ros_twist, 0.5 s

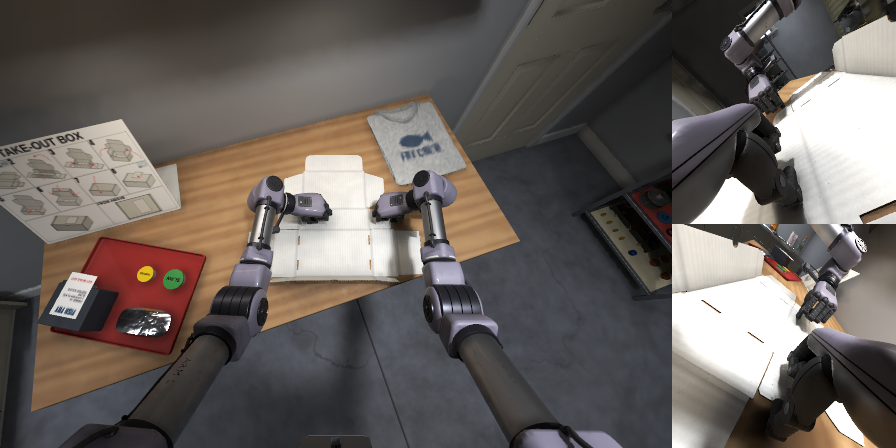R 544 -156 4, 1 11 -99, 3 99 11, 13, tips 15 14 110, 22 42 64, 5 44 74, -11 40 66, -27 37 60. L 543 38 11, 3 -35 -94, -5 94 -35, 5, tips 19 -22 108, 22 -42 64, 5 -44 74, -11 -40 67, -27 -37 60. Base. Head 0 69. Camera 217 -1 808, 37 0 -93, 0 -100 0

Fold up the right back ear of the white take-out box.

right_twist: {linear: {x: 0.000, y: 0.033, z: 0.081}, angular: {x: 0.66, y: 0.00, z: 0.00}}
right_gripper: {position: 0.009}
right_thumb: {thumb_x: 0.000, thumb_y: 0.000, thumb_z: 0.000}
right_index: {index_x: 0.000, index_y: 0.000, index_z: 0.000}
right_middle: {middle_x: 0.000, middle_y: 0.000, middle_z: 0.000}
right_ring: {ring_x: 0.000, ring_y: 0.000, ring_z: 0.000}
right_little: {little_x: 0.000, little_y: 0.000, little_z: 0.000}
left_twist: {linear: {x: 0.000, y: 0.000, z: 0.000}, angular: {x: 0.00, y: 0.00, z: 0.00}}
left_gripper: {position: 0.009}
left_thumb: {thumb_x: 0.000, thumb_y: 0.000, thumb_z: 0.000}
left_index: {index_x: 0.000, index_y: 0.000, index_z: 0.000}
left_middle: {middle_x: 0.000, middle_y: 0.000, middle_z: 0.000}
left_ring: {ring_x: 0.000, ring_y: 0.000, ring_z: 0.000}
left_little: {little_x: 0.000, little_y: 0.000, little_z: 0.000}
cmd_vel: {linear: {x: 0.000, y: 0.000}, angular: {z: 0.000}}
head: {pan: 0.00, tilt: 0.00}
